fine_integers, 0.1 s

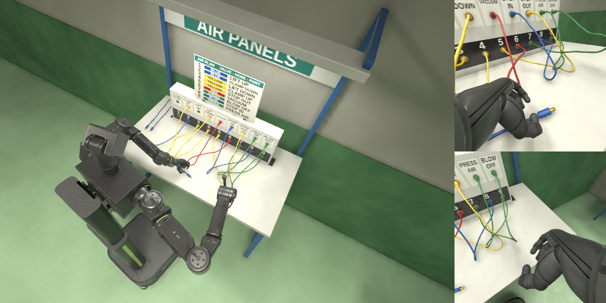R 394 -375 1051, 9 62 -78, 65 -63 -42, 14, tips 14 21 91, 14 58 91, 6 37 63, -8 34 56, -17 33 50. L 434 -47 842, -3 -56 -83, -100 6 0, 14, tips 14 -21 91, 14 -58 92, 5 -37 62, -8 -34 56, -18 -33 50. Base. Camera -126 -641 2212, 51 29 -81, 61 -79 10
39448,-37489,105092,-23709,-8415,-4115,1365,1431,2114,9052,1439,5775,9113,556,3704,6257,-813,3384,5569,-1745,3258,5005,43365,-4744,84193,18222,-19286,5575,1371,1423,-2084,9055,1445,-5761,9161,515,-3668,6213,-828,-3406,5566,-1808,-3315,4988,0,0,0

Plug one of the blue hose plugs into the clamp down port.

39457,-37524,105070,-23704,-8410,-4114,1416,1442,2054,9012,1450,5829,9111,557,3705,6266,-817,3391,5528,-1769,3306,4955,43500,-4528,83799,18196,-19317,5607,1364,1428,-2099,9055,1443,-5754,9164,514,-3666,6168,-837,-3416,5508,-1789,-3318,4995,12,4,0
